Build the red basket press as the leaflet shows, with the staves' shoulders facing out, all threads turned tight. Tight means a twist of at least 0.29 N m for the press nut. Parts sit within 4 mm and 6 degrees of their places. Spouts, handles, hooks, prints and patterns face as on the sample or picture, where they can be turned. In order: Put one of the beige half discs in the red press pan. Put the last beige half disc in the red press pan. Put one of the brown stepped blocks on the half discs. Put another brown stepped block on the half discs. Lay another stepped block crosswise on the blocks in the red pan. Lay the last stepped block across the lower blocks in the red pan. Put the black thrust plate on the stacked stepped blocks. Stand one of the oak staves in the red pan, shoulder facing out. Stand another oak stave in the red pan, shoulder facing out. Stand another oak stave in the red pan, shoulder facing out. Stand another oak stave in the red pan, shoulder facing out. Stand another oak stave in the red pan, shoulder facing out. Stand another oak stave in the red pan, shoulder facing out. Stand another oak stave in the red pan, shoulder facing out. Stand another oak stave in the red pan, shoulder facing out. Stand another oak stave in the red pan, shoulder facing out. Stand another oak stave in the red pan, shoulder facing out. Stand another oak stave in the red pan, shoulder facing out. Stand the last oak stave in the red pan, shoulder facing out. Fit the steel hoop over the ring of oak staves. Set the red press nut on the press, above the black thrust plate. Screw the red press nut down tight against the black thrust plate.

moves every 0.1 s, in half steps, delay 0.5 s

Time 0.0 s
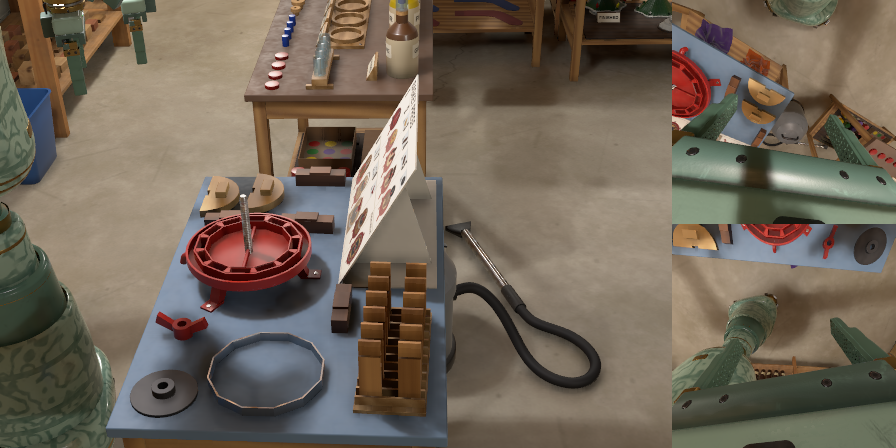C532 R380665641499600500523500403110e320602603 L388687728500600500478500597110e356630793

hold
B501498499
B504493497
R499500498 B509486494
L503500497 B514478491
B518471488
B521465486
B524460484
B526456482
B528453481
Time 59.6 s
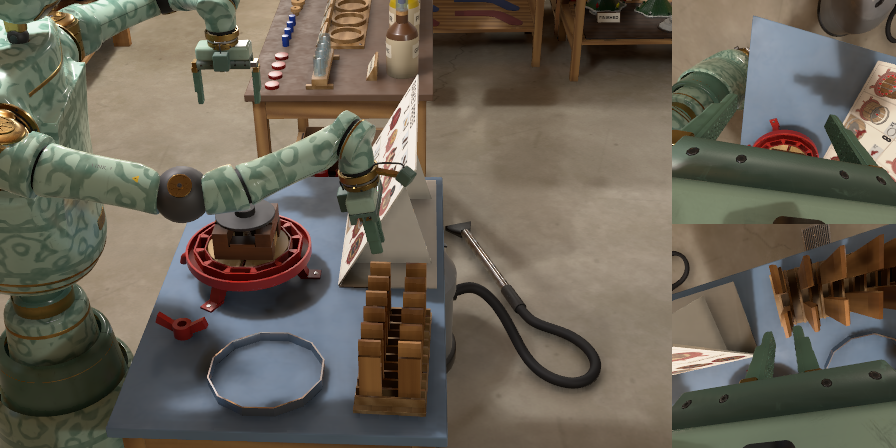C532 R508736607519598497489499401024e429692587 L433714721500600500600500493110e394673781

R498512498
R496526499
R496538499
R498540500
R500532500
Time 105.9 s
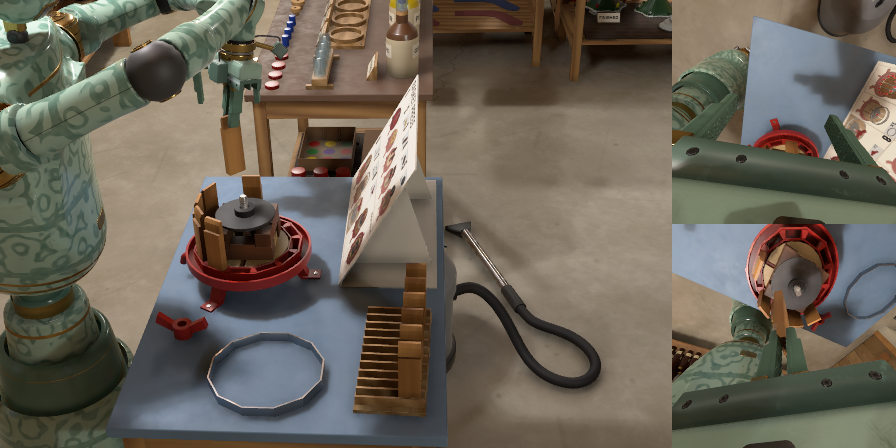C532 R441697658484598487556499417008e424642596 L433714721500600500600500493110e394673781

R512616472502502500500
R515604469e511584468
R511576478
R506548487
R503522493
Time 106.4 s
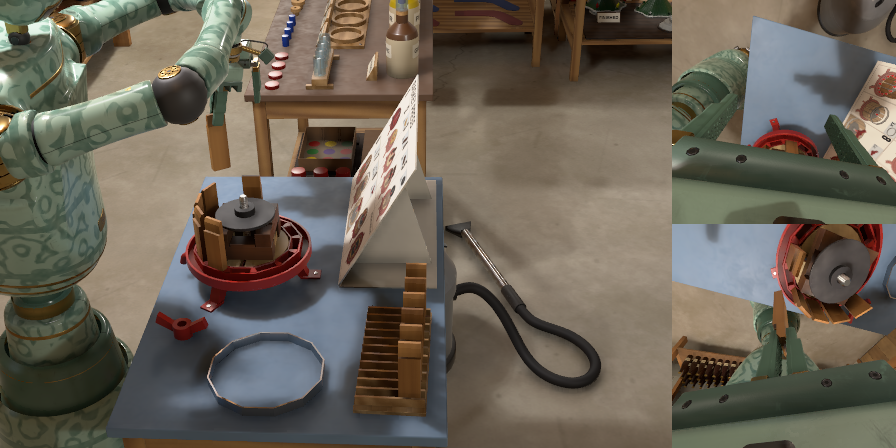C532 R433708673481598490544499410008e429659608 L433714721500600500600500493110e394674781

hold
hold
hold
hold
R500510500
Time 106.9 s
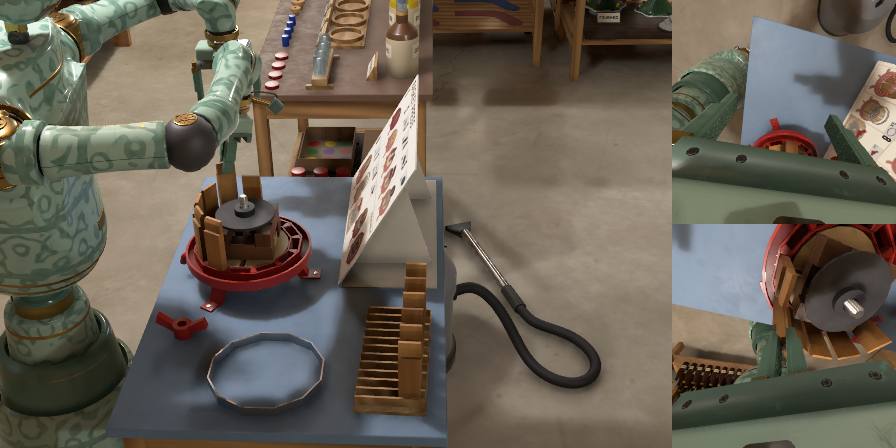C532 R435729668481598490543499410008e431677602 L433714721500600500600500493110e394674781

R500520500
R500530500
R500532500
R500528500
R500520500
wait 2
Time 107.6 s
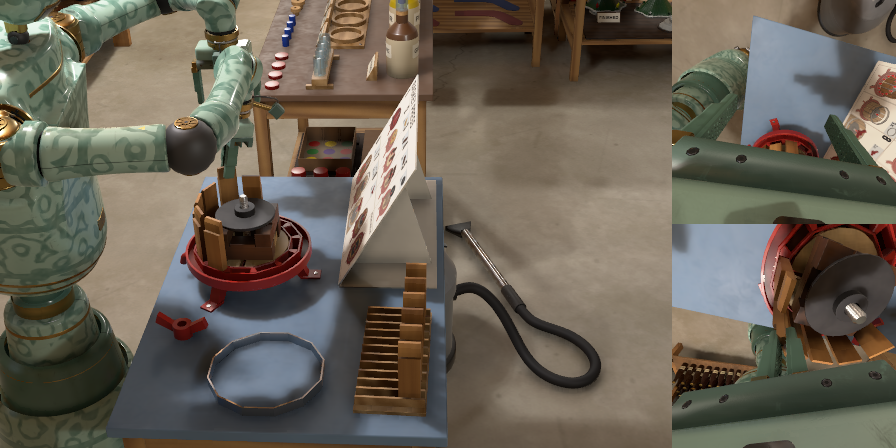C532 R435731667481598490543499410008e431679602 L433714721500600500600500493110e394674781

hold
R498498500500500500516
hold
R500498500
R500492500
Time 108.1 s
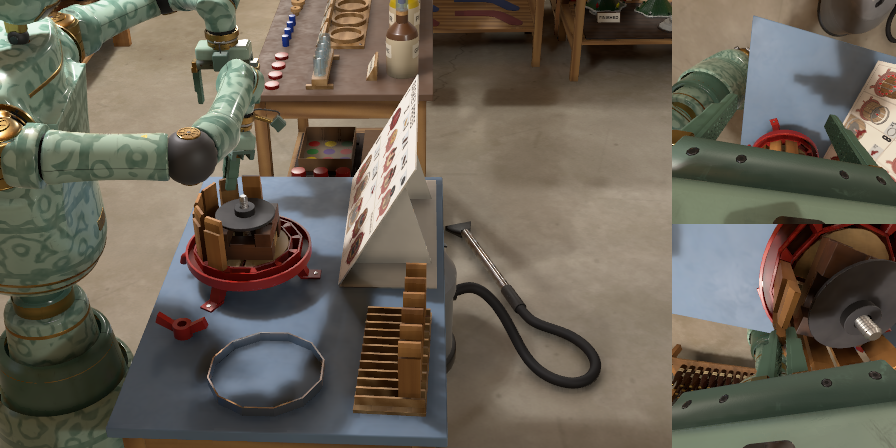C532 R436738667481598490543499410008e431683602 L433714721500600500600500493110e394674781

R498474500
R498458498
R500454498
R505460495e499478496
R529478479502502498500
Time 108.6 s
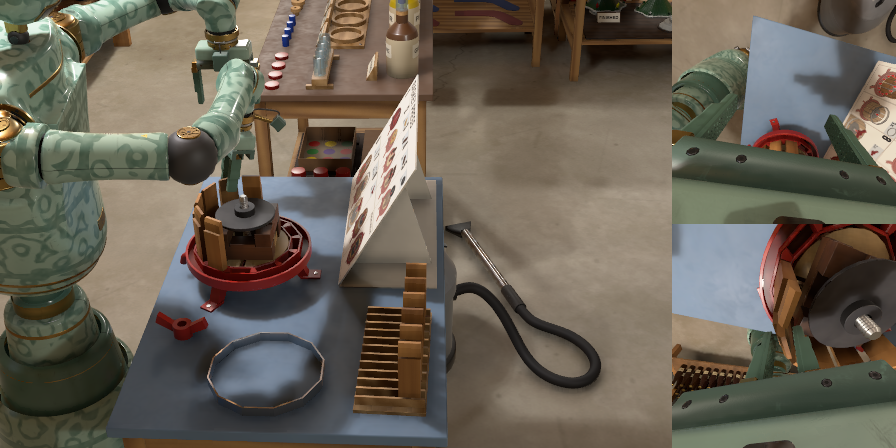C532 R436737667481598490543499410024e431683602 L433714721500600500600500493110e394674781

R558494458503504493500
R587506437506512485500
R606508426508518476500
R615510421511522470500e492532426
R618508418511524468500e489536433
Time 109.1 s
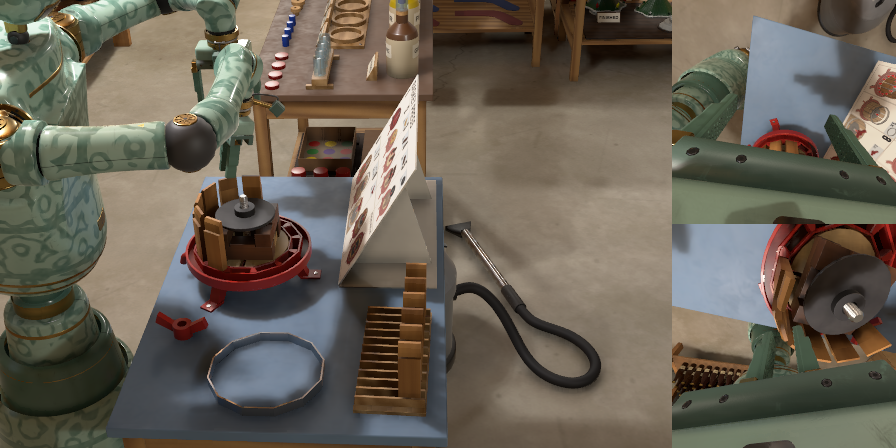C532 R436729667481598490543499410024e431677602 L433714721500600500600500493110e394673781

R618508418509526466500
R620508418506526465500
R620506418506526463500
R620506418504524463500
R618506416502524463500
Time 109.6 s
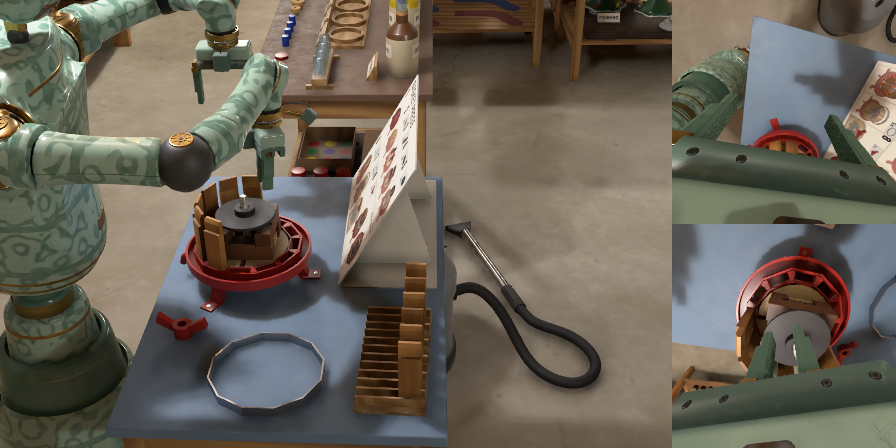C532 R455729654493600496535499406024e431680587 L433714721500600500600500493110e394673781

R618506416502524463500
R618504416500524464500
R614504417499522468500
R600508429498516476500
R578516445499510484500
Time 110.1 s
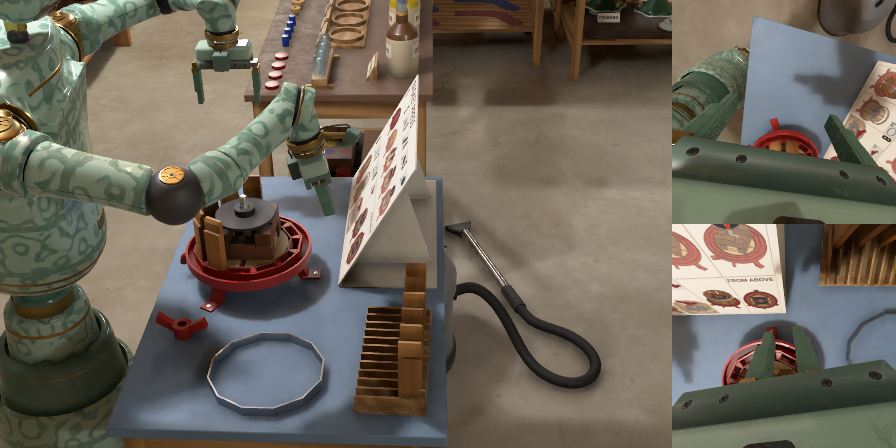C532 R489732630525597501511499401024e428687576 L433714721500600500600500493110e394673781

R549522466
R522526484
R506520497
R500508502
hold
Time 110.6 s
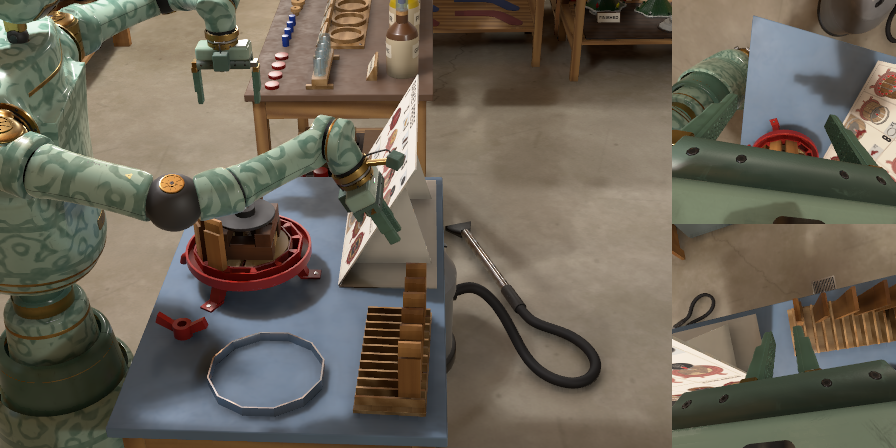C532 R518734609549587494491498400024e428690577 L433714721500600500600500493110e394673781

hold
hold
hold
R502512500
R502526498
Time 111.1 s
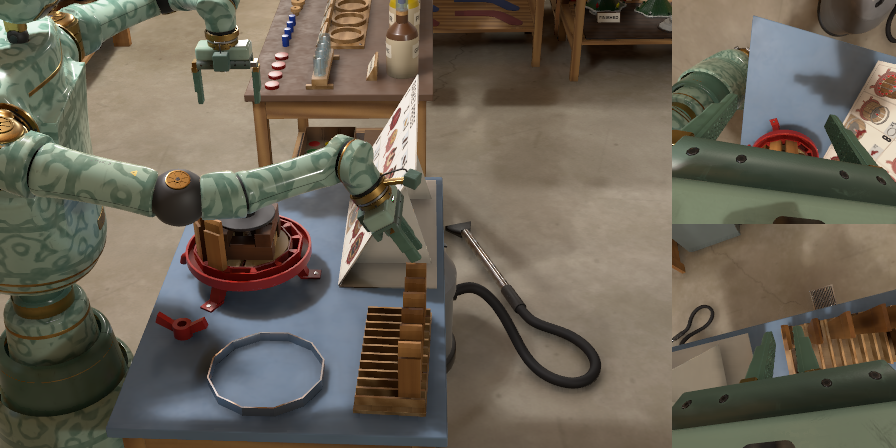C532 R525739604552585493489499401024e428691582 L433714721500600500600500493110e394673781

R502538498498500500500
R500538498
R500532500
R498520500
R498510500
R498502500500500500476
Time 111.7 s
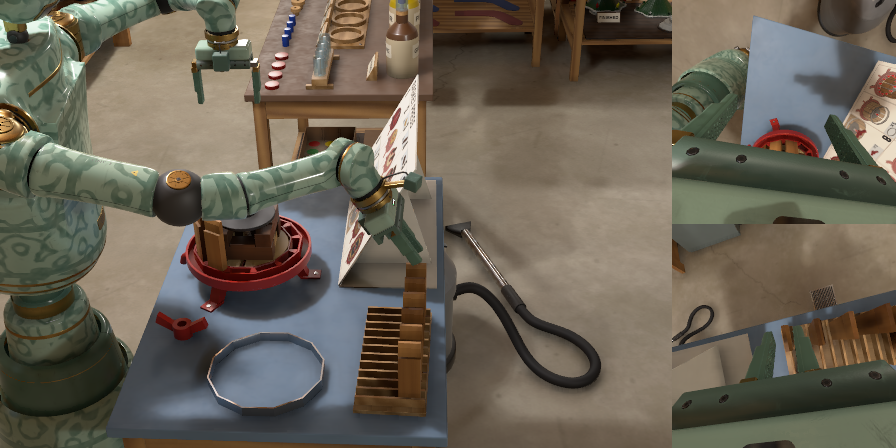C532 R525741604552585493489499401024e428692583 L433714721500600500600500493110e394673781

R500500500
hold
hold
R498496500
R498476500
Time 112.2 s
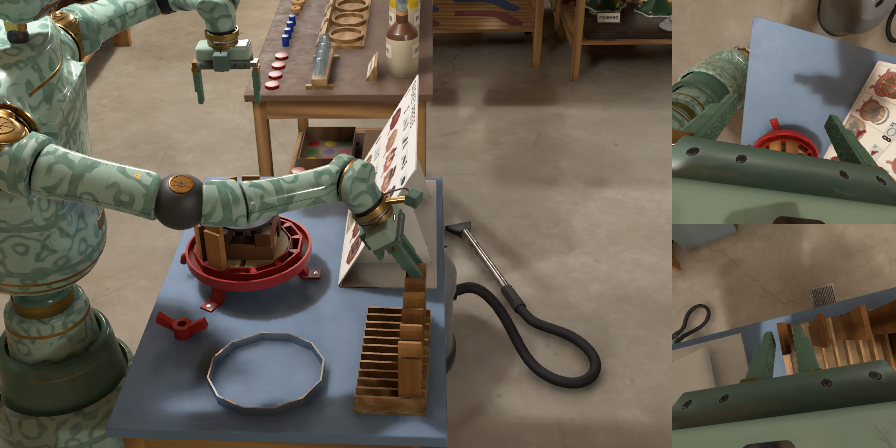C532 R525748604552585493489498401024e428695585 L433714721500600500600500493110e394673781

R496450501
R478428504502490500500e495476446
R457416509502476500500
R435410514500444500500
R425406526498414500500
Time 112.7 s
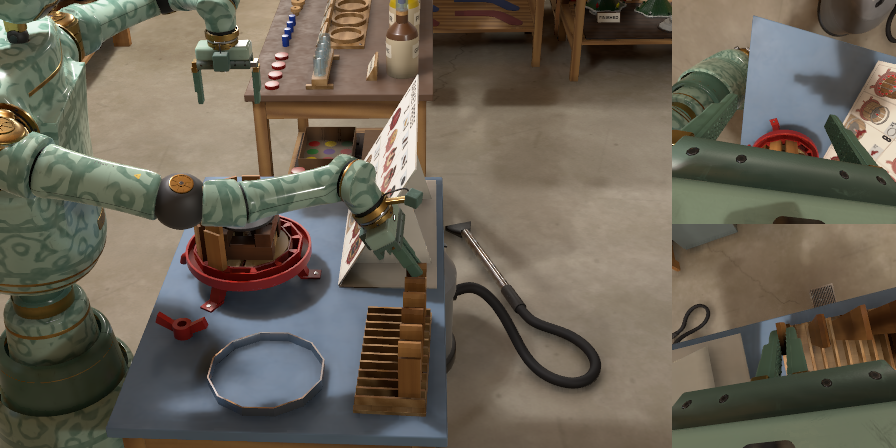C532 R525748604552585492489498401008e428694585 L433714721500600500600500493110e394673781

R417420550498396500500
R415442575500392500500
R420472596500392500500
R426494607500390502500
R429506613500390502500
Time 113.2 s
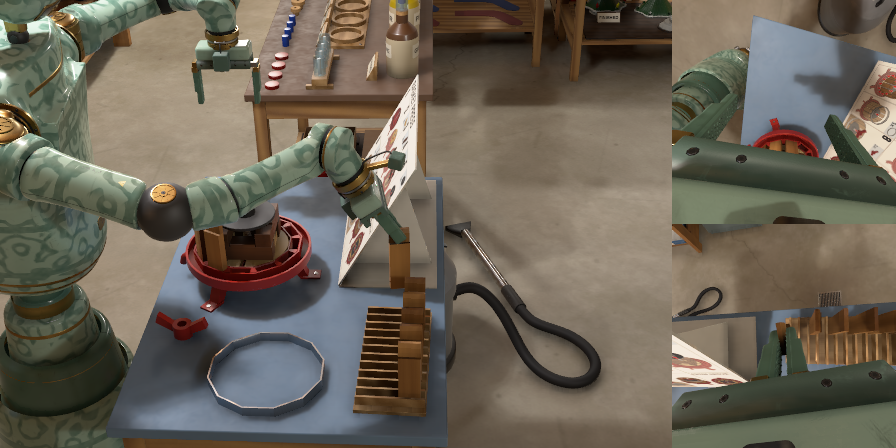C532 R518731606553585503508498400008e425690570 L433714721500600500600500493110e394673781

R429510613500390502500
R428512609500392500500
R428510605500392500500
R429510601500392500500
R429510599500396500500
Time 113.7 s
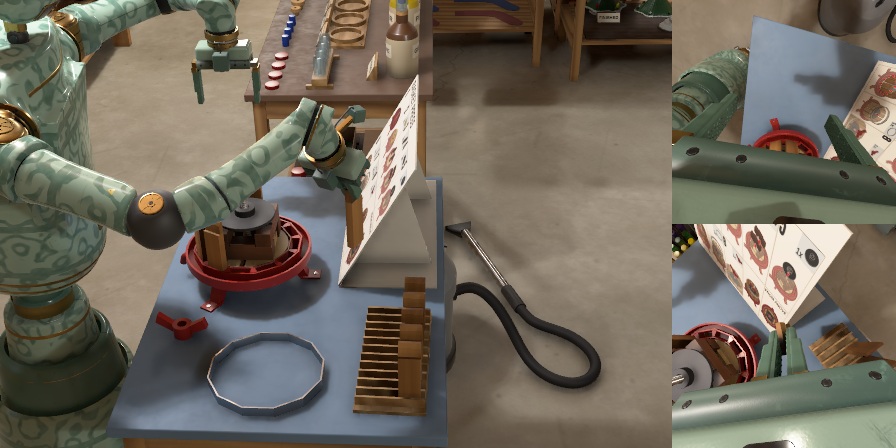C532 R496719628523586546590499456008e423690564 L433714721500600500600500493110e394673781

R428514597500408500500
R429516588498426500500
R436516553498456500500
R439520512
R450520480502498500500
